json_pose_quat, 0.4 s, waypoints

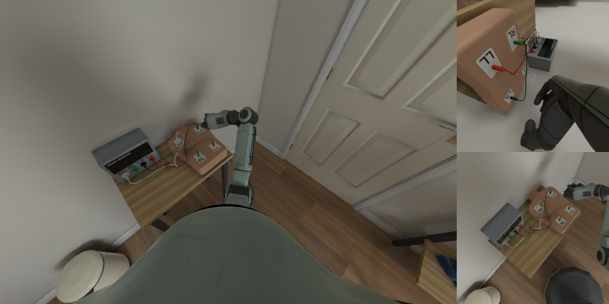R 758 67 197, 83 26 -49, -33 94 -6, 24, tips 22 27 129, 22 86 131, 8 53 89, -14 49 79. Base. Camera 104 -2 773, 60 -2 -80, -3 -100 0
{"arm": {"position": [0.758, 0.067, 0.197], "rotation": [0.501, -0.157, 0.849, 0.060], "gripper": 0.024, "thumb": [0.022, 0.027, 0.129], "index": [0.022, 0.086, 0.131], "middle": [0.008, 0.053, 0.089], "ring": [-0.014, 0.049, 0.079]}, "base": [0.000, 0.000, 0.000]}

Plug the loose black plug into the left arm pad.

{"arm": {"position": [0.736, 0.036, 0.210], "rotation": [0.479, -0.147, 0.865, 0.037], "thumb": [0.022, 0.026, 0.129]}}
